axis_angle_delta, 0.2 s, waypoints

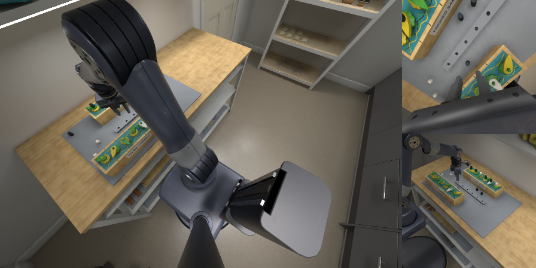R 515 -14 153, 7 1 -100, -55 -83 -5, 33. Base. Camera -22 100 674, 27 -39 -88, -82 -57 0

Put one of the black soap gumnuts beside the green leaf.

position: 4.6 4.3 -0.7; rotation: 0.01 -0.39 0.92 9.2
base: 0.0 0.0 0.0
